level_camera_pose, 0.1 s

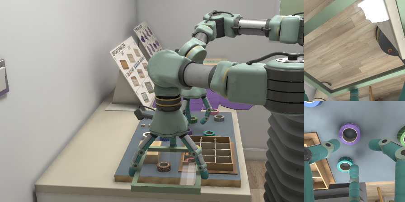R 127 503 1266, 0 100 0, 69 0 72, 53, tips 0 -35 147, 30 17 146, -30 17 147. L 28 444 823, 0 100 0, 14 0 99, 142, tips 0 92 139, 82 -48 138, -82 -48 138. Base. Camera 578, -1 32 95, 100 4 0
R532626566500600500569500572053t500500500i500500500m500500500 L507611456500600500514500599142t500500500i500500500m500500500 B500500500

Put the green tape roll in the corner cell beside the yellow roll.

R533627580500600500569500572053 Lt500497501i494503504m506502503
